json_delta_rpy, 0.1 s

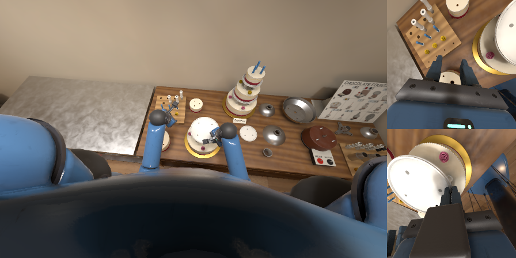R 372 -87 187, 15 13 -98, -76 -62 -21, 7. L 469 180 232, 50 -5 -87, -61 -73 -31, 44. Base. Camera 90 6 917, 42 5 -90, 11 -99 0

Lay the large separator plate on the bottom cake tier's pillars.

{"right": {"position": {"x": -1.7, "y": 0.3, "z": -5.6}, "grip": 0.00}}
